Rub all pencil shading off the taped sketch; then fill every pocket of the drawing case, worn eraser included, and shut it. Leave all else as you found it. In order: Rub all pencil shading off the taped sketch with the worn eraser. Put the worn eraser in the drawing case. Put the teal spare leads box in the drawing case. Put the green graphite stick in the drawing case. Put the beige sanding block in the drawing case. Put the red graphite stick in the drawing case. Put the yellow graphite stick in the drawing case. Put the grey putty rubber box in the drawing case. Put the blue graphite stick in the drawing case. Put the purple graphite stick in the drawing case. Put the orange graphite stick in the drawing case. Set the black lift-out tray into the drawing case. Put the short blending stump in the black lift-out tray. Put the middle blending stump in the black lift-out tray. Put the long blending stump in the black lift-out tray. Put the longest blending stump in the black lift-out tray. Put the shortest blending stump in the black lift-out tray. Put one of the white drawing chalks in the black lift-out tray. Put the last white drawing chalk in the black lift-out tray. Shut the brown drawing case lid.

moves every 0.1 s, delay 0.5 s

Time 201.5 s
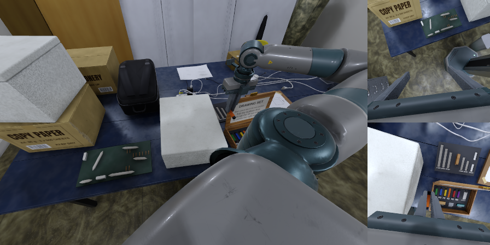C551 R561624367500600500597500526012e637552328 L371588220501595530600500498128e379551120 E455552

R525539501e500505499
R513523500e499504502
hold
R501501500500499500500
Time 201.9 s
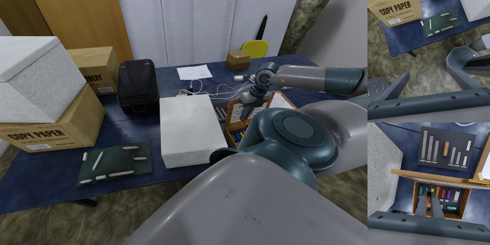C551 R585644369500600500597500526012e643552312 L371588220501595530600500498128e379551120 E455552

hold
hold
hold
hold
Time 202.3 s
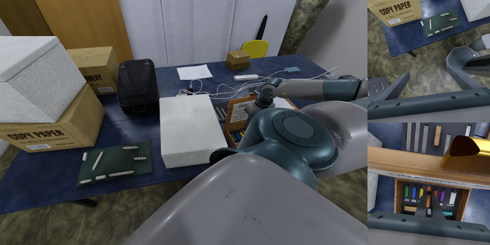C551 R596660369500600500597500526012e643554310 L371588220501595530600500498128e379551120 E455552

hold
hold
R499500499
hold
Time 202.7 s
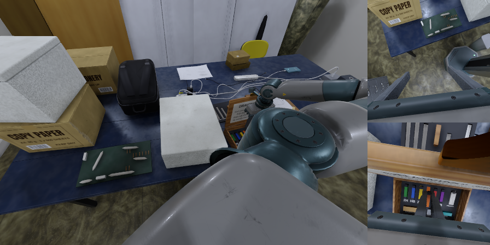C551 R596660369500600500596500527012e643554310 L371588220501595530600500498128e379551120 E455552

R499499499
hold
hold
hold
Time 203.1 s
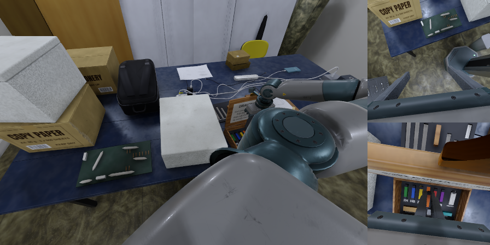C551 R596660369500600500596500527012e643554310 L371588220501595530600500498128e379551120 E455552

hold
hold
hold
R500512500
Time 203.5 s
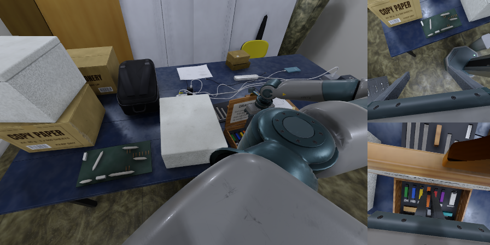C551 R596660369500600500596500527012e643554311 L371588220501595530600500498128e379551120 E455552

R501523500500501501500
R501528500e496507511
R501524500e498508506
R500519499501500500500
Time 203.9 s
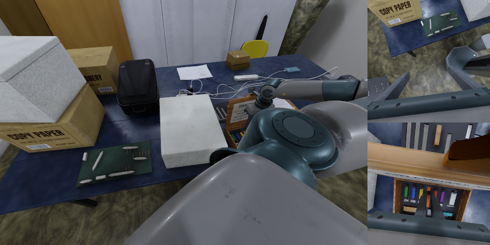C551 R596660369500600500596500527012e643554311 L371588220501595530600500498128e379551120 E455552

R501515499
R500510499
hold
hold
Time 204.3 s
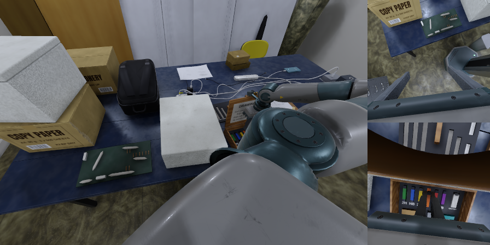C551 R596666369500600500596500526012e642555313 L371588220501595530600500498128e379551120 E455552

hold
R500499499500500500510
R500499499500500500506
hold
